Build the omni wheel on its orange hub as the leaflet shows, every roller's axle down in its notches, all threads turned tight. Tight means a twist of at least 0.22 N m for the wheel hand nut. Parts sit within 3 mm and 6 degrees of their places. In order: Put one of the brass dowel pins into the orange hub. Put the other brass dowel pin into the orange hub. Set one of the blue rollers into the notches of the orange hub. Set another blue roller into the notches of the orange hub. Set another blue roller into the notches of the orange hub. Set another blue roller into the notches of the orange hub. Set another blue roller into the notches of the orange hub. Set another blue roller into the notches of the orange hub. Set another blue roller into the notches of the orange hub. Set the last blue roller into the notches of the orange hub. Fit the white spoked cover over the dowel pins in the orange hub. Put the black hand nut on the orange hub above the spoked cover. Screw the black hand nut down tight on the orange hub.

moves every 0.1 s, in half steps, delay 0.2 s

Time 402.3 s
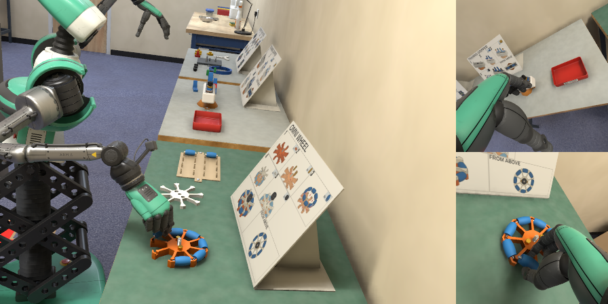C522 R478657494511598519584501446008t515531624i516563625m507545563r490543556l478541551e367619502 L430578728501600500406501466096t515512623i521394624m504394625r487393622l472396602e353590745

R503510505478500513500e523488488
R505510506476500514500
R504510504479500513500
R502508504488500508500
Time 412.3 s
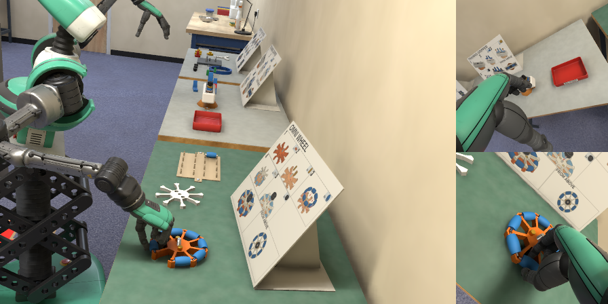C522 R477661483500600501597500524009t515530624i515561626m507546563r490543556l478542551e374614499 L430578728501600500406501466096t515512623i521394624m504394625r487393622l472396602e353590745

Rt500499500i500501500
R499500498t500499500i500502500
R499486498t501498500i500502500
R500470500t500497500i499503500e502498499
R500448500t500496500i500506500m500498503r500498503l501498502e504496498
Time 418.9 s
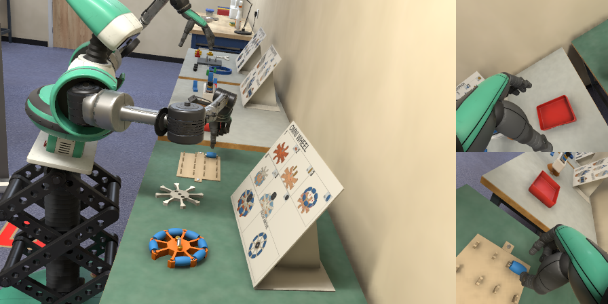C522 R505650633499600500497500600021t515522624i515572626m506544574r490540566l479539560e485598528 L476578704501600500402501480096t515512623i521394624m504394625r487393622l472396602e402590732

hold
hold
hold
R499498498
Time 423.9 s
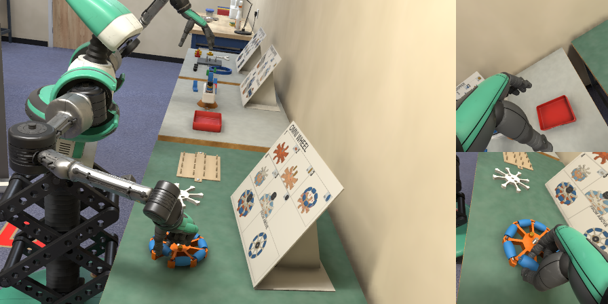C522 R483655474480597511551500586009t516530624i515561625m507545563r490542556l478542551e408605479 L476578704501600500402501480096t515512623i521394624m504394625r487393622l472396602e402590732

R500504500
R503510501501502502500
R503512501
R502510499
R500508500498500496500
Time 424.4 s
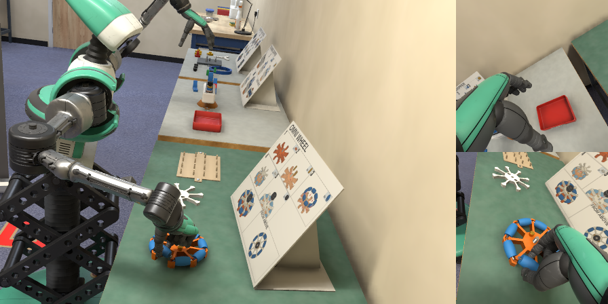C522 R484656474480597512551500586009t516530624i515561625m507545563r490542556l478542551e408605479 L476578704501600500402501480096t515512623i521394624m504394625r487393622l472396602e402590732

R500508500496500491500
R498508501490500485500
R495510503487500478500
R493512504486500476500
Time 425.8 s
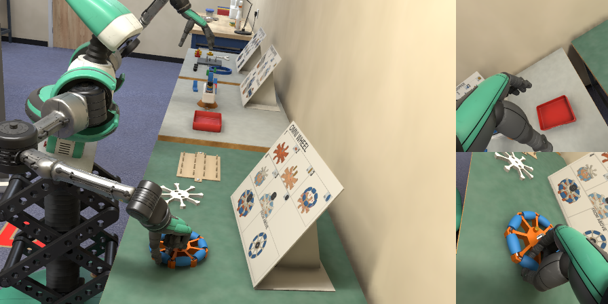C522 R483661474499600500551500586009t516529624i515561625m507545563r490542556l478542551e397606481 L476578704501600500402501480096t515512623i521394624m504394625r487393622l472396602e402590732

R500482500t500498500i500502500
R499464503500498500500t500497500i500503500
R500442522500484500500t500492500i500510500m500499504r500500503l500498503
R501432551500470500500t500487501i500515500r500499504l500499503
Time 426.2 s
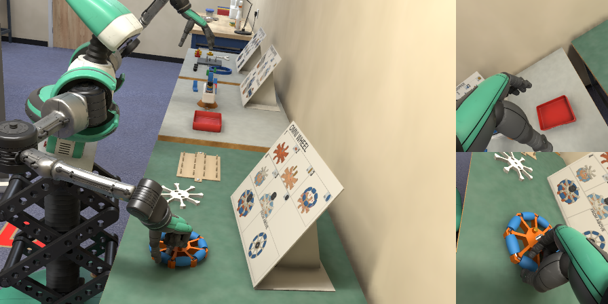C522 R484659474499600500551500586013t516527624i515564626m507545563r490542556l478542551e397606481 L476578704501600500402501480096t515512623i521394624m504394625r487393622l472396602e402590732

R502448589500458500500t500483501i500517500m500498508r500498507l501498506e518500496
R502472615500452500500t500482500i500517500m499499507l500499504e518502496
R502490629500448500500t500487500i500513500m499500506r500500504l500500503e530500494
R501498631500448500500r500500502l500500502e537496493
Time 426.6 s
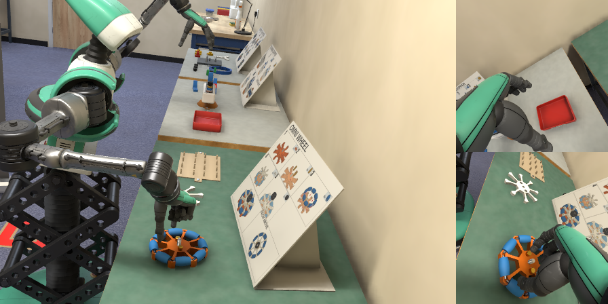C522 R484648486500600500531500595036t516511625i515581626m507543569r490540562l478540556e399605480 L476578704501600500402501480096t515512623i521394624m504394625r487393622l472396602e402590732

R502502633501448502500r500500502e547498492
R503500635503448501500e564496493
R502500633503448501500m500500501r500500501l501500501
R502500633502448499500
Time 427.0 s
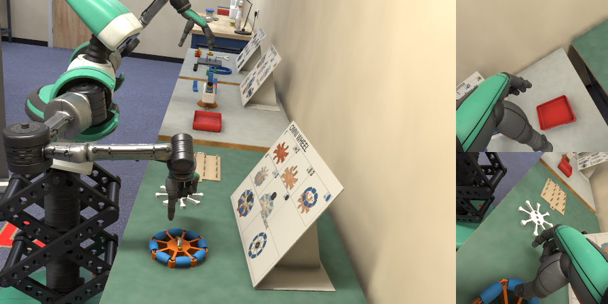C522 R484648512499600499496501600051t516501625i515591626m506543574r490540565l478540558e406605479 L476578704501600500402501480096t515512623i521394624m504394625r487393622l472396602e402590732

R503500631502450499500
R501502627502450499500l500499501
R502512611503454501500
R501520587502460499500
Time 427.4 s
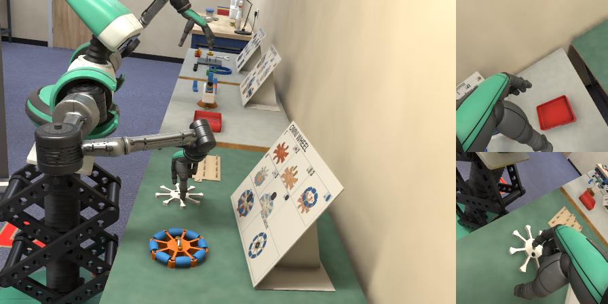C522 R485648539500600499461501592051t516501625i515591626m506543574r490540566l479540559e422603478 L476578704501600500402501480096t515512623i521394624m504394625r487393622l472396602e403590732

R502528548502476499500
R501528520
R501520502
hold
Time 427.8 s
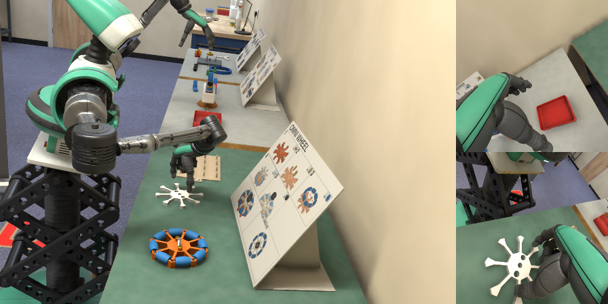C522 R485652554500600499441500580051t516501625i515591626m506543574r490540566l479539560e440602482 L476578704501600500402501480096t515512623i521394624m504394625r487393622l472396602e403590732

hold
hold
R499516503503500501500t500501500i500499500
R498534505504500503500t500503500i500497500
R498542505
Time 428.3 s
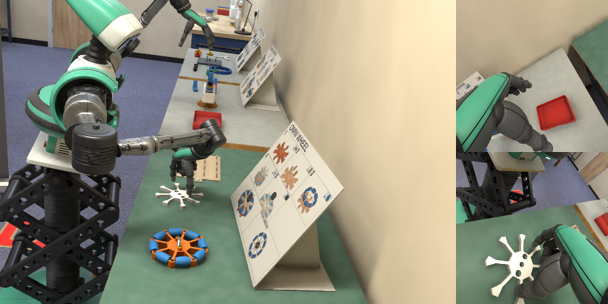C522 R485654554500600500441500581051t516501625i515591626m506543574r490540566l479539560e440602482 L476578704501600500402501480096t515512623i521394624m504394625r487393622l472396602e402590732

R499534503t500503500i500497500
R500522500t500503500i500497500
R500512500t500503500i500497500
Rt500503500i500497500
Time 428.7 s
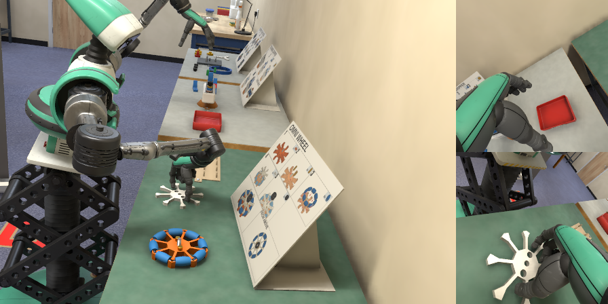C522 R485661555499600501441498581047t516504625i515588626m506543574r490540566l479539560e441603483 L476578704501600500402501480096t515512623i521394624m504394625r487393622l472396602e402590732

R498504501t499503500i500497500
Rt499504500i500497500
Ri499496500
Ri500496500
Ri500496500
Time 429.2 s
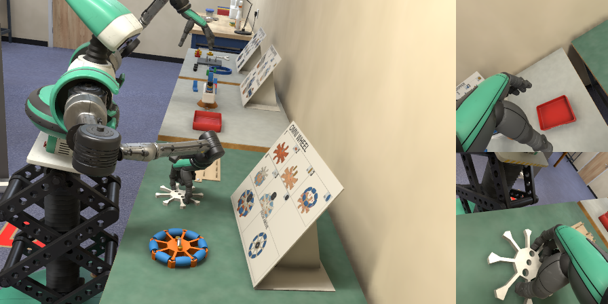C522 R485662555499600501441499581043t516505625i515583626m506543574r490540566l479539560e441603483 L476578704501600500402501480096t515512623i521394624m504394625r487393622l472396602e402590732

Rt499500500i500495500
R500500500i500495500
R499484498i500494500
R500464496503502501500i500493500
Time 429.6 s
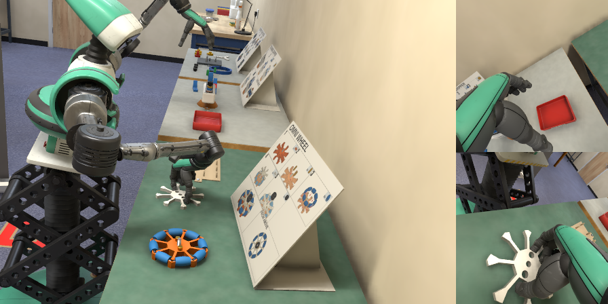C522 R485662555499600501441499581041t516505624i515578626m506543574r490540566l479539560e441603483 L476578704501600500402501480096t515512623i521394624m504394625r487393622l472396602e402590732

R500438487503506501500i500494500
R502424468501510502500i500493500
R505434437500512500500i500493500
R509458411500514500500i500493500
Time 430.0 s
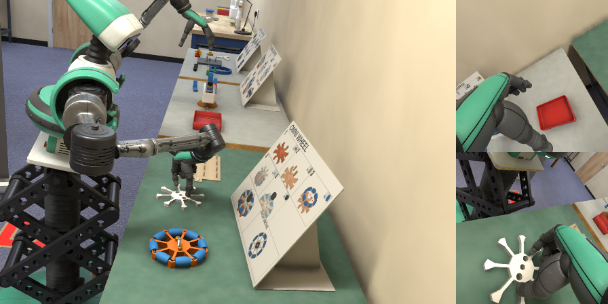C522 R485654553499600502443498582037t514505625i515571626m506543574r490540566l479539560e439603482 L476578704501600500402501480096t515512623i521394624m504394625r487393622l472396602e403590732

R509482393498516501500i500493500
R509492388499518503500i500493500e448510490 Le501500502
R511498387498516501500i501492500
R512498389500516500500i501492500
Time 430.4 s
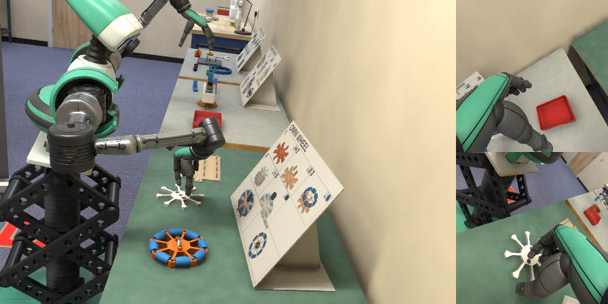C522 R486646535499600502452498588033t514505625i515562626m506543574r490540566l479539560e429602479 L476578704501600500402501480096t515512623i521394624m504394625r487393622l472396602e402590732

R509500388498516501500i501492499
R510500386498516501500t501507500i501493498
R510500386498516501500t501516499i502487495m500500497r500501498l500501498
R511502387498516501500t500505500i500499500m501500500r500500501l500501500
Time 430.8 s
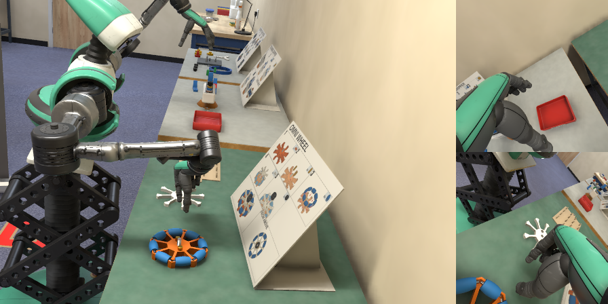C522 R488645513499600503462497593028t515505625i517553626m506543574r490540566l479539560e421603478 L476578704501600500402501480096t515512623i521394624m504394625r487393622l472396602e403590732

R509510397497514499500t500505500m500500501r500500501
R508520413497512499500t500506500i499505502l500500501
R505530444t500508500
R504532476t500509500e508508498
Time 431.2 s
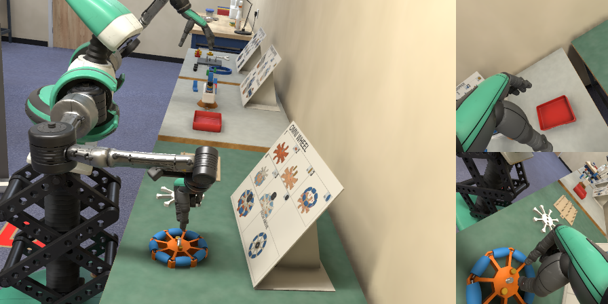C522 R490647492500600503472497596016t515515625i517550625m506543574r490540566l478540560e419603478 L476578704501600500402501480096t515512623i521394624m504394625r487393622l472396602e403590732

R502522495t500508500
Rt500507500
Rt500507500
Rt500506500
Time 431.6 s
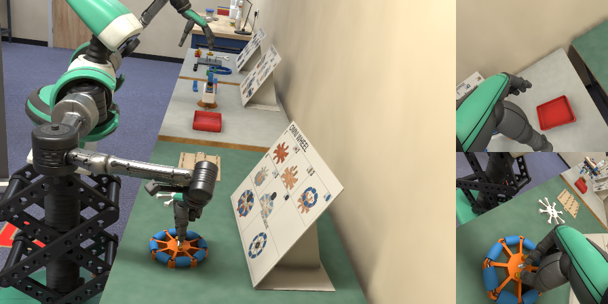C522 R491652486499600502474498597006t515526624i517550625m506543575r490540566l478539560e420604478 L476578704501600500402501480096t515512623i521394624m504394625r487393622l472396602e402590732

Rt500506500
R499492507t499500500i499512500
R499482516t499493500i498518500
R497476539500498500500t500487500i498523500
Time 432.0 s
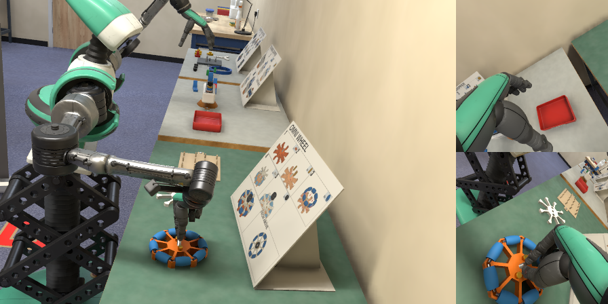C522 R491652486499600502474498597000t515534625i517551625m506543575r490540566l478539560e420604478 L476578704501600500402501480096t515512623i521394624m504394625r487393622l472396602e402590732

R494480572500492500500t500483500i499520500
R491490598500486500500t500482500i500518500
R491496612500484500500t500482500i500516500
R490498614500482500500t500486500i500513500
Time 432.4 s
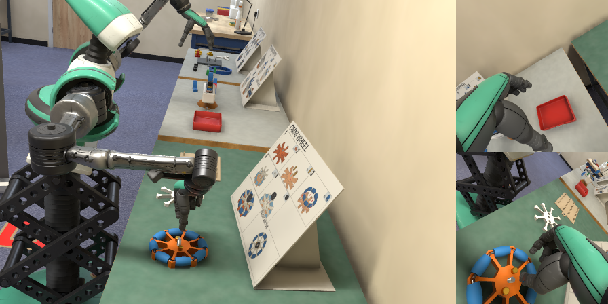C522 R490648497499600501471498596027t515519625i515576626m506543575r490540566l478539560e419603478 L476578704501600500402501480096t515512623i521394624m504394625r487393622l472396602e402590732

R491498616500480500500
R490500614500480500500
R491500616500482500500
R491500616502482499500
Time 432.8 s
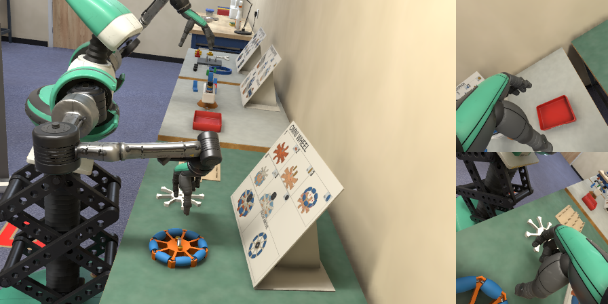C522 R488647519499600500459499591051t515502625i515592626m506543575r490540566l478539560e421603478 L476578704501600500402501480096t515512623i521394624m504394625r487393622l472396602e403590732

R491500616502480499500
R489506608502482499500
R490516597500484500500
R493524571502488499500
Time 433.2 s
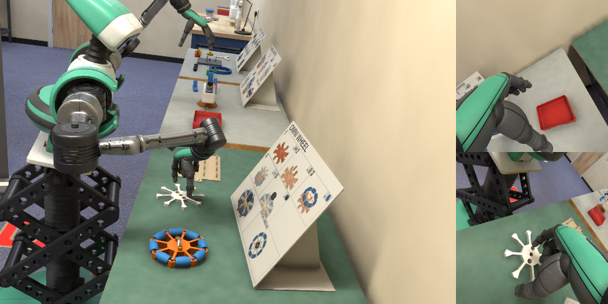C522 R486648542500600500447500585051t515502625i515592626m506543575r490540566l478539560e431602480 L476578704501600500402501480096t515512623i521394624m504394625r487393622l472396602e403590732

R498530537
R501526511
R500514500
R499502498500500500500
